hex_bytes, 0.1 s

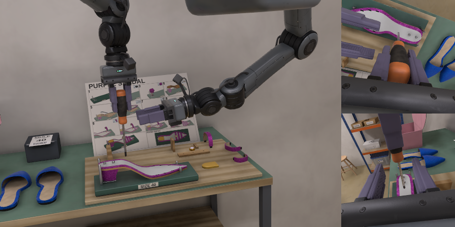R -106 286 1069, -97 11 -21, -21 0 98, 50. L -160 248 1056, 0 100 -1, -94 -1 -34, 30. Base. Camera 504, -2 25 97, 100 7 0

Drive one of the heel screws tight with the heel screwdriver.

7327EE85F7F974381D46E8098C1814800800800B80800800800
